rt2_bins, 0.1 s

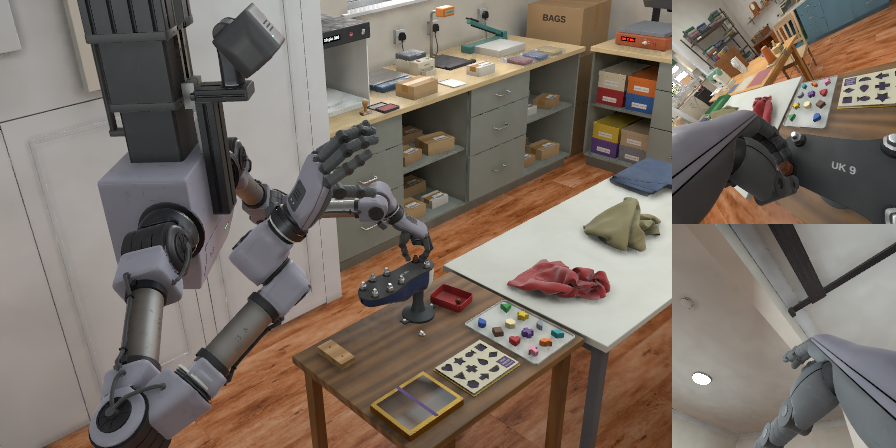R 429 -271 830, 91 40 9, 0 -23 97, 96, tips 15 -12 123, 26 105 124, 5 106 125, -16 106 122, -40 102 103. L 487 535 189, -1 2 -100, -100 -4 1, 24, tips 15 -27 124, 22 -67 125, 5 -66 125, -11 -40 66, -27 -38 59. Base. Camera 514 -1243 1232, -13 88 -46, 99 11 -7

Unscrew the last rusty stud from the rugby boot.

0 128 128 128 128 128 128 0 128 128 128 128 128 128 128 128 128 128 128 128 128 128 128 128 129 128 128 128 90 192 128 128 128 128 128 128 128 128 128 128 128 128 128 128 128 128 128 128
